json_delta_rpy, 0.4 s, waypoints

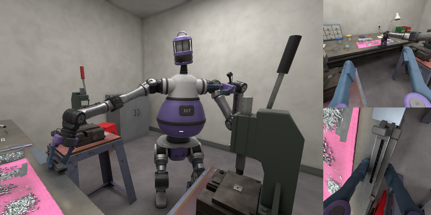R 587 -692 765, 29 -28 -91, -65 64 -40, 29. L 400 95 1087, 33 -94 -7, -90 -34 27, 100. Camera 1209 -320 1107, -98 12 -16, 12 99 1

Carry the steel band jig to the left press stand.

{"right": {"position": {"x": -14.0, "y": 58.5, "z": 31.7}, "rotation": {"roll": -0.4, "pitch": -1.5, "yaw": 7.7}, "grip": 0.00}, "left": {"position": {"x": -1.0, "y": 0.9, "z": 0.4}, "rotation": {"roll": -0.1, "pitch": -0.1, "yaw": 0.0}}}
